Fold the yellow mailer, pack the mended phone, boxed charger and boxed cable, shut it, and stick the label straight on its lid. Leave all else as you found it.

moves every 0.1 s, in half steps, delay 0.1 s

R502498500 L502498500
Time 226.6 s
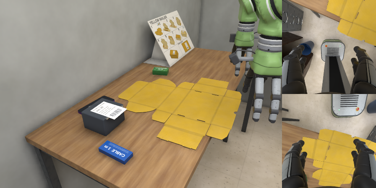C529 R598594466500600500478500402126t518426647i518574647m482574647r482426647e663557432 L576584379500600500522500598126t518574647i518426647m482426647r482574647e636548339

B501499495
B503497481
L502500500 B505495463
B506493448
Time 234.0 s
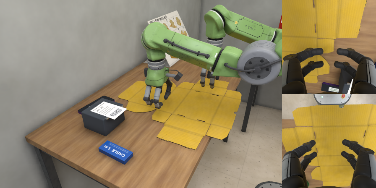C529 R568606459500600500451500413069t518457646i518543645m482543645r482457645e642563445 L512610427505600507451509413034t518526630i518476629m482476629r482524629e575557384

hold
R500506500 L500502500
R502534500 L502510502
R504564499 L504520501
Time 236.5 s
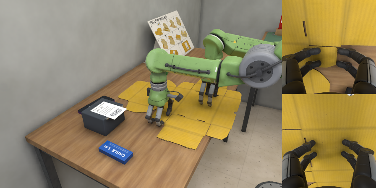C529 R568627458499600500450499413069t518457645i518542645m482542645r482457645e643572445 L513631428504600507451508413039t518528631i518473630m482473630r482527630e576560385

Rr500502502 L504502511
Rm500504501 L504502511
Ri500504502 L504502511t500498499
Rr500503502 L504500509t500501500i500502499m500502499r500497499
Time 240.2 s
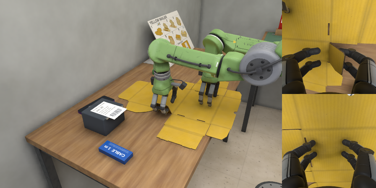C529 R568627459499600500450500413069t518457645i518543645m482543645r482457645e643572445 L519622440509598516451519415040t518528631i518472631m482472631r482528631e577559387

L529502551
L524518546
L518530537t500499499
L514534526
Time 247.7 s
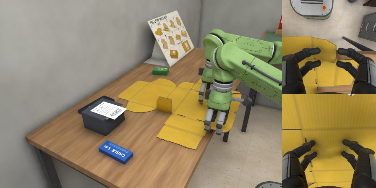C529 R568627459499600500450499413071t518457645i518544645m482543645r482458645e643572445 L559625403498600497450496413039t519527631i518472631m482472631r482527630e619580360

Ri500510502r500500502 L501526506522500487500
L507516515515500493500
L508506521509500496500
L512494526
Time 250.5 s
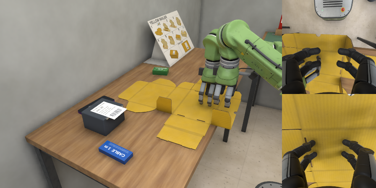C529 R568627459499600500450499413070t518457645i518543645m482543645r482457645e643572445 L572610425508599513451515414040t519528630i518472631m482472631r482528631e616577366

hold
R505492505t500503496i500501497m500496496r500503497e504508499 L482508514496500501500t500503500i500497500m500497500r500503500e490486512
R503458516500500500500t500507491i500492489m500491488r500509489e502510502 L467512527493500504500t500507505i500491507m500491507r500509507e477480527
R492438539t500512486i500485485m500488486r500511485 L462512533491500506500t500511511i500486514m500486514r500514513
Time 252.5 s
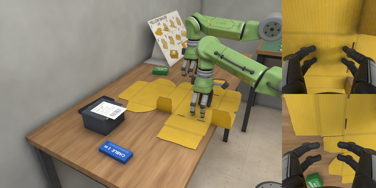C529 R555619501496600492450491414040t518472630i518528631m482528631r482472631e625556469 L555627439500600501450500413069t519543645i518458644m482458644r482544644e605575381

Lr500499502
Li500498502
Lt499500501i500497502m500497502
R494502501
hold
Lr500499502
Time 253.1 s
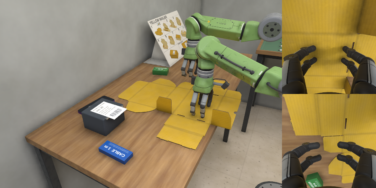C529 R555619501496600492450491414040t518472630i518528631m482528631r482472631e624556469 L555627439500600501450500413069t518543645i518458645m482458645r482543645e605575381

R496504501 Lm500496501
Li500496502
Lt500501500r500499502
R498516502
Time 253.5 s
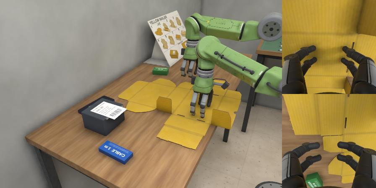C529 R555619501496600492450491414040t518472630i518528631m482528631r482472631e624555469 L555627439499600501450500413069t518543646i518458645m482458645r482543645e605575381

R496540503
R496552501 Lm500496501
R496550501 Lr500499502
R496538499 Li500495502m500495501
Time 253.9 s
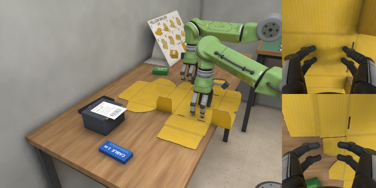C529 R554626501496600492450491414040t518472630i518528631m482528631r482472631e623556469 L555627439500600501450501413069t518543646i518458645m482458646r482543645e605575381

R493522497
R494514493 Li500495501m500495500
R494508491
R492504491 Li500495501
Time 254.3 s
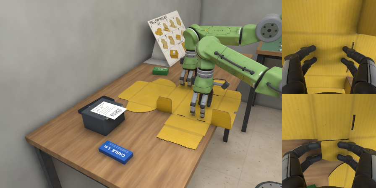C529 R554631501496600493450491414040t518472630i518528631m482528631r482472630e623557469 L555627439500600501450501413069t518543646i518458645m482457646r482543645e605575380

R492504491
R492502491t500501500 Lt500501499
Rt500503500
R494498493502500500500r500503500
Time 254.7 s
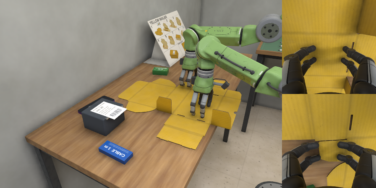C529 R553631499496600493450492414043t518469631i518528631m482528631r482470631e622557468 L555627439499600501450500413070t518543645i518458645m482456645r482543645e605575381

R494490493504500497500t500505500 Lt500499501i500494502
R492482491509500494500r500504499 Lt500499501
R489476488514500491500t500507499r500505499
R488474484518500488500t500507498
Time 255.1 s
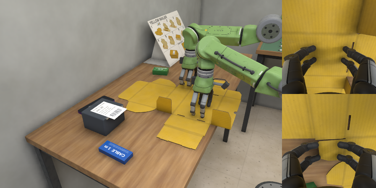C529 R553629499498600497450496413043t518468632i518528631m482528631r482469632e622557467 L555627439499600501450500413069t518543645i518458645m482456645r482543645e605575381

R486474481521500485500t500508497r500506498 Li500493502
R485476477523500485500t500509497 Lm500498501
R482480473522500487500r500506498
R482486471518500488500t500509497r500506498 Li500492501m500499500
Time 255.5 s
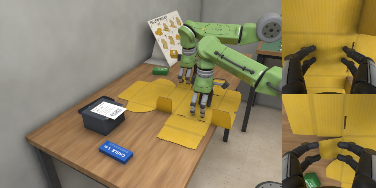C529 R552623497507599513451515414043t518469632i518528631m482528631r482470631e618554462 L555627439499600501450500413069t518543646i518458645m482456645r482543645e605575381

R482492471514500491500t500509496r500506498
R491498488504500497500t500510496r500506498
R507508515487500505500r500506499 Li500492501
R517522533476500511500 Li500492501m500501500
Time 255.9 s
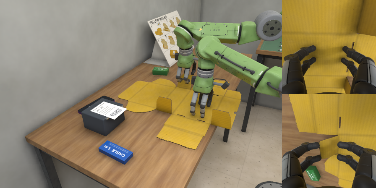C529 R550618494512596523452526416040t519472630i518528631m482528631r482473629e615552457 L555627439499600501450500413069t518543646i518458645m482455645r482543645e605575381

R518532535472500514500t500505499r500500501 L503530495
R514530526478500513500t500503501r500497502
R505518513489500506500t500501501r500496501 Li500492502m500502501
R501508504496500503500t500499501r500496501 Lm500503501
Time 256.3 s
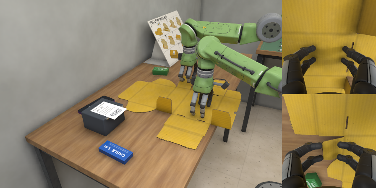C529 R553623499503600506451507413034t519478628i518528631m482528631r482476630e621555464 L555627439499600500450500413069t518543646i518457645m482455645r482543645e605575381

R498502500t500496501
Rt500495501 Lt501501499m500503500
Lm500504500
Rt500497501
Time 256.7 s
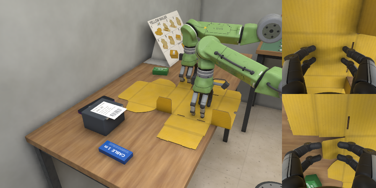C529 R553624500502600505451505413037t519475630i518528631m482528631r482472631e621556465 L555627439499600501450500413069t518543645i518457645m482455646r482543645e605575381

Li500491501
Lt499499501m500503500
R498502502
Lr500500501
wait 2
R501518504487500505500 Li500490502m500503500
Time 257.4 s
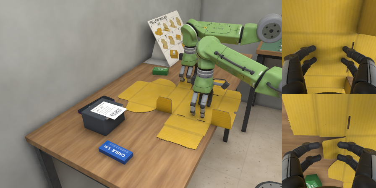C529 R554624500502600505450505413040t519472631i518528631m482528631r482472631e621556465 L555627439499600501450500413069t518543646i518458645m482457645r482543645e605575381

R503532505476500511500
R498532500476500513500 Lr500500502
R492522491482500512500
R488512484489500506500 Lt500500499
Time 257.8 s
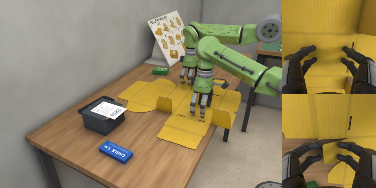C529 R554629500496600492451491414040t519472631i518528631m482528631r482472631e623557469 L555627439500600501450501413069t518543646i518458645m482458645r482543645e605575381

R485502479495500503500 Li500489501
R482486475495500503500 Lm500501500
R482470473493500504500
R480462465495500503500 Lt500500501i500489501
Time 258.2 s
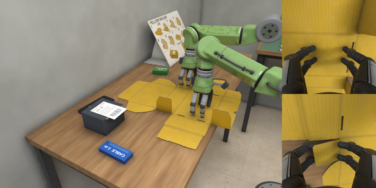C529 R551629495492599486451484414040t519472631i518528631m482528631r482472631e623557468 L555627439500600501450501413069t518543645i518457645m482458645r482543645e605575381

R475462458 Lm500501500
R470472453 Lm500499500
R467486450
R469504451r500501500
